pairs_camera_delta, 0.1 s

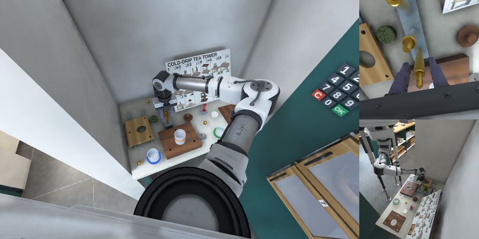R -71 -30 767, 0 59 81, 94 -27 20, 36. Base. Head 9 54. Camera 1447, 0 -59 -81

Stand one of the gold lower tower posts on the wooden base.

position x=+0 y=+0 z=+0 grip=-36 | base forward=+0 left=+0 turn_left=+0.0
